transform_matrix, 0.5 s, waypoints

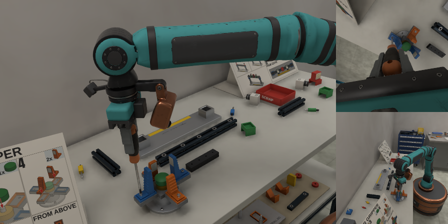R 448 696 223, 0 0 -100, 71 -70 0, 31. Camera -116 944 620, 75 -47 -47, -57 -81 -9
matrix: 0.702 0.712 0.000 0.448 0.712 -0.702 0.003 0.696 0.002 -0.002 -1.000 0.223; gripper: 0.031

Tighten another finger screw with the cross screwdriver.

matrix: 0.953 0.302 0.002 0.449 0.302 -0.953 0.001 0.696 0.003 -0.001 -1.000 0.217; gripper: 0.022
